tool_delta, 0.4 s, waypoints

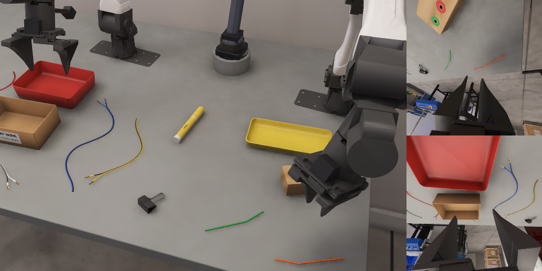R -347 551 828, -10 92 -38, 99 8 -6, 75. L 184 573 457, -39 91 -15, 60 13 -79, 28. Camera 673, -1 68 74, 100 1 0

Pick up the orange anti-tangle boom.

L524555539514492551497
